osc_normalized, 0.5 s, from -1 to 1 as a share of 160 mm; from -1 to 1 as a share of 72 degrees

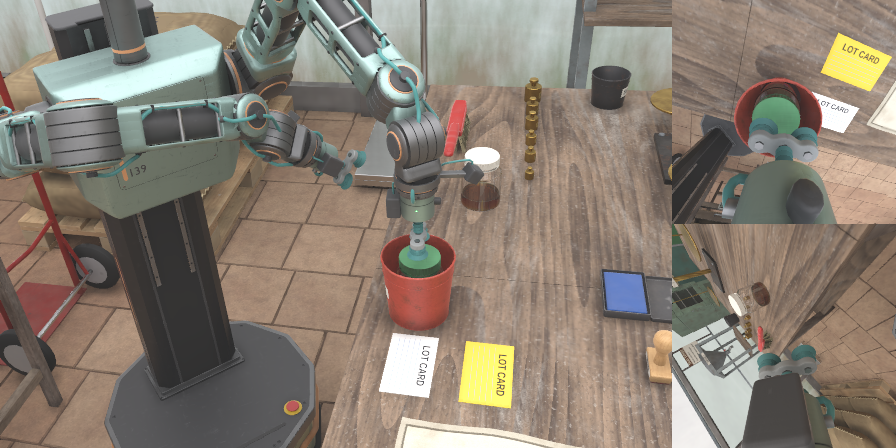R 358 275 1013, 6 77 -64, -5 -63 -77, 40. L 606 240 1006, 2 0 -100, 76 -65 2, 40. Camera 1348 -309 1711, -72 39 -58, 52 85 -8

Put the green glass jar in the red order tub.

[0.000, 0.000, 0.000, 0.000, 0.000, 0.000, -1.00, -0.158, 0.003, 0.414, -0.005, -0.304, -0.001, -1.00]
